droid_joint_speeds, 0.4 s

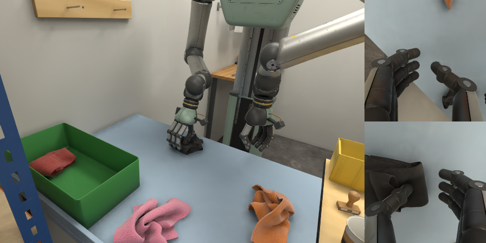R joints -9 12 -39 101 32 -73 17, 407 -108 43, 29 -4 -96, 95 -14 29, 45, tips 0 -32 145, 23 31 146, 0 31 147, -23 31 147. L joints 71 35 -115 113 -62 -29 -52, 350 154 109, 0 0 -100, 80 -60 0, 18, tips 0 18 145, 23 -17 147, 0 -17 146, -23 -17 147. Torso joints 940. Base. Camera 1044 293 506, -76 -48 -44, -55 83 5

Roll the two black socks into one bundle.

[-0.06, 0.10, -0.15, 0.09, 0.13, 0.02, 0.03, 0.62, 0.000, -0.004, 0.001, 0.000, 0.000, 0.000, 0.000, 0.000, 0.000, 0.000, 0.000, 0.000, 0.00, 0.00, 0.00, 0.00, 0.00, 0.00, 0.00, 0.86, 0.000, 0.000, 0.000, 0.000, 0.000, 0.000, 0.000, 0.000, 0.000, 0.000, 0.000, 0.000, 0.000, 0.000, 0.000, 0.000]
